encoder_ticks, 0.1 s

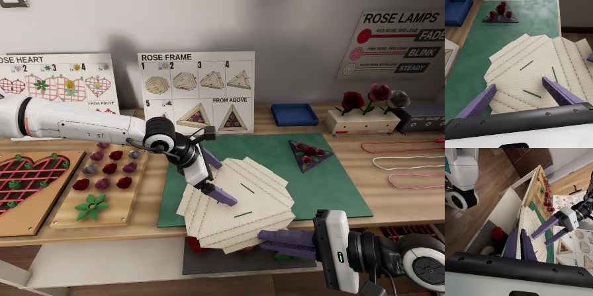R joints 6 45 -29 127 78 -57 -100, 342 -36 814, 14 83 -54, 61 36 71, 9. L joints 92 46 -115 108 -99 34 5, 492 93 791, 27 -47 -84, -86 -50 0, 128. Torso joints 301. Base. Head 13 44. Camera 149 18 1274, 70 16 -70, 23 -97 0
2113,2556,1719,3489,2939,1405,915,9,3098,2569,736,3276,923,2437,2107,128,301,0,0,2048,2197,2552

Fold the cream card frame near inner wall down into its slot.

2115,2555,1719,3487,2940,1404,915,6,3092,2566,734,3269,942,2441,2096,128,301,0,0,2048,2197,2552
